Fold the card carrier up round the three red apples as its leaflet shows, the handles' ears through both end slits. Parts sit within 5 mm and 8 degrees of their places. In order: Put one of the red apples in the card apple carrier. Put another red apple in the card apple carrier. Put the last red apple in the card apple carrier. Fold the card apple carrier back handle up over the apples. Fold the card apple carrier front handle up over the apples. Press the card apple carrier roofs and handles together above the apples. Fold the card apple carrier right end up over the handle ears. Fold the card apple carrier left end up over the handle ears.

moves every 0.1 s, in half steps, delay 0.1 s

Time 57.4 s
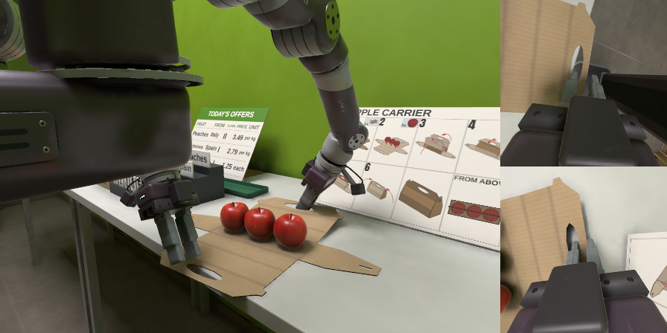C512 R535567442466586538560489579015e522471380 L472566372532586461441486421025e442447391

L498498498
hold
hold
L501510492e512510500
L504520489e525520499
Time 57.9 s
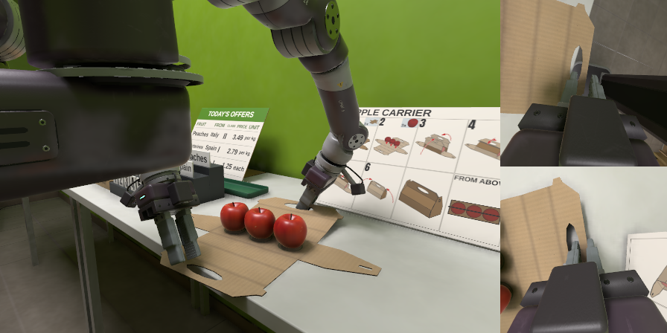C512 R535567442466586538560489579015e522471380 L472566371533586461441486421025e444448391

L506516491
L503510493
L499508494
L499506494
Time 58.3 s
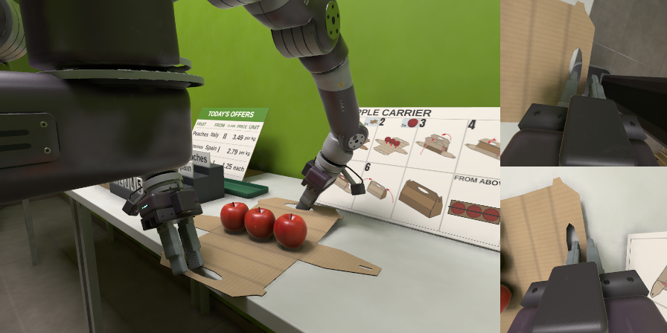C512 R535567442466586537560489579015e522471380 L473569370532586460441486421025e446451390

R497498495 L497504493
R495498493 L496502491
R494498491 L496504487
R492496490 L494508487
